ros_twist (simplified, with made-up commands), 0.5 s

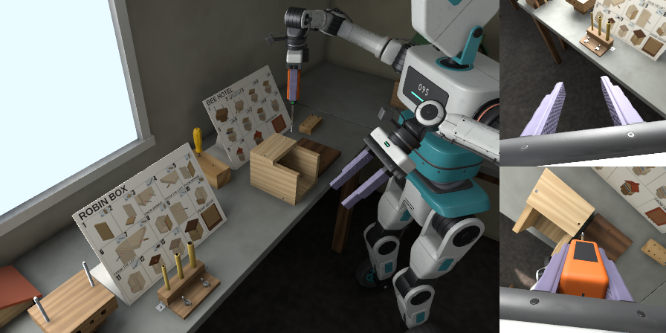R 456 -269 336, -1 0 -100, -37 -93 0, 42. L 517 281 355, 70 0 -71, 0 -100 0, 59. Base. Camera 890 928 985, -18 -77 -61, -97 23 -1

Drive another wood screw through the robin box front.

right_twist: {linear: {x: 0.011, y: 0.018, z: 0.006}, angular: {x: 0.00, y: 0.00, z: 0.00}}
right_gripper: {position: 0.032}
left_twist: {linear: {x: 0.000, y: 0.000, z: 0.000}, angular: {x: 0.00, y: 0.00, z: 0.00}}
left_gripper: {position: 0.059}
cmd_vel: {linear: {x: 0.000, y: 0.000}, angular: {z: 0.000}}
